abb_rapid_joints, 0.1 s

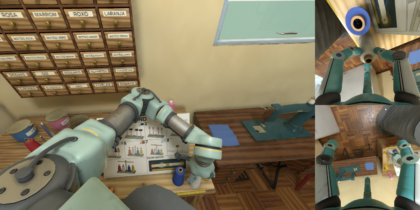R joints 154 56 -113 102 -111 150 76, 336 -339 1404, 0 0 -100, 0 100 0, 142, tips 0 -82 147, 71 41 147, -71 41 147. L joints 75 22 -100 119 -146 100 114, 388 40 945, 10 -3 -99, 71 70 5, 34, tips 0 25 146, 21 -12 146, -22 -13 146. Torso joints 490. Base. Camera 96 46 1535, 63 43 -65, 57 -82 0
T_ROB_R: MoveAbsJ [154.3,56.3,-112.9,102.5,-111.1,150.3,75.8], vmax, fine, tool0;
T_ROB_R: g_MoveTo 142.1;
T_ROB_R: Set_thumb [0.0,-81.8,146.7];
T_ROB_R: Set_index [70.7,40.8,146.7];
T_ROB_R: Set_middle [-70.7,40.8,146.7];
T_ROB_L: MoveAbsJ [75.4,21.8,-99.7,119.3,-146.4,99.9,114.3], vmax, fine, tool0;
T_ROB_L: g_MoveTo 33.8;
T_ROB_L: Set_thumb [0.0,25.4,145.9];
T_ROB_L: Set_index [20.7,-12.1,146.1];
T_ROB_L: Set_middle [-21.9,-12.5,146.0];
Set_torso [489.9];
Set_base [0.0,0.0,0.0];

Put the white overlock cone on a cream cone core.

T_ROB_R: Set_middle [-70.7,40.8,146.8];
T_ROB_L: g_MoveTo 18.1;
T_ROB_L: Set_thumb [0.0,11.6,140.3];
T_ROB_L: Set_index [3.2,-1.8,136.8];
T_ROB_L: Set_middle [-3.6,-2.3,136.7];
